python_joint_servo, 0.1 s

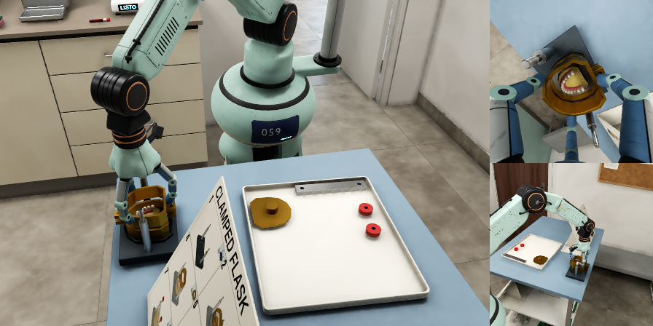R joints 41 42 77 6 56 -71, 441 -388 94, -1 1 -100, 89 45 0, 86, tips 0 -52 146, 43 25 147, -44 26 146. Torso joints 287. Base. Camera 1155 -324 693, -79 17 -59, 21 98 -1
arm.servo_j([0.711, 0.728, 1.352, 0.100, 0.980, -1.232])
arm.gripper.move(0.086)
arm.move_thumb(0.000, -0.052, 0.146)
arm.move_index(0.043, 0.025, 0.147)
arm.move_middle(-0.044, 0.026, 0.146)
torso.move(0.287)
base.move(0.000, 0.000, 0.000)

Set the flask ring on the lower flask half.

arm.servo_j([0.710, 0.732, 1.357, 0.101, 0.970, -1.233])
arm.gripper.move(0.072)
arm.move_thumb(0.000, -0.025, 0.142)
arm.move_index(0.006, 0.005, 0.134)
arm.move_middle(-0.007, 0.009, 0.135)
